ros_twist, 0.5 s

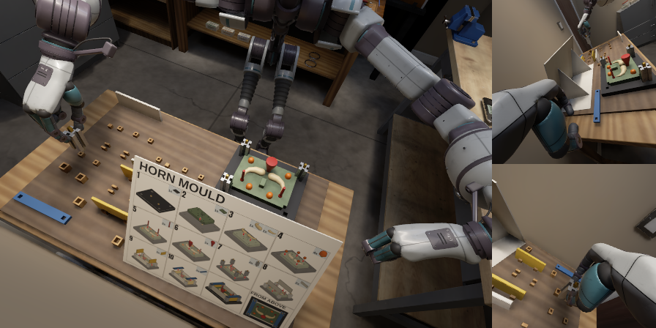R 796 -469 984, 6 -2 -100, 97 -24 6, 9, tips 21 36 153, 24 77 155, 9 55 80. L 930 301 956, 2 -13 -99, -26 96 -13, 8, tips 24 -38 133, 26 -79 135, 9 -54 93. Base. Camera 1135 -41 1494, -57 1 -82, -16 98 13

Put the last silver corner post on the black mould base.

right_twist: {linear: {x: -0.033, y: 0.226, z: 0.038}, angular: {x: 0.00, y: 0.00, z: 0.00}}
right_gripper: {position: 0.000}
right_thumb: {thumb_x: 0.000, thumb_y: 0.000, thumb_z: 0.000}
right_index: {index_x: 0.000, index_y: 0.000, index_z: 0.000}
right_middle: {middle_x: 0.000, middle_y: 0.000, middle_z: 0.000}
left_twist: {linear: {x: 0.000, y: 0.000, z: 0.000}, angular: {x: 0.00, y: 0.00, z: 0.00}}
left_gripper: {position: 0.008}
left_thumb: {thumb_x: 0.000, thumb_y: 0.000, thumb_z: 0.000}
left_index: {index_x: 0.000, index_y: 0.000, index_z: 0.000}
left_middle: {middle_x: 0.000, middle_y: 0.000, middle_z: 0.000}
cmd_vel: {linear: {x: 0.000, y: 0.000}, angular: {z: 0.000}}
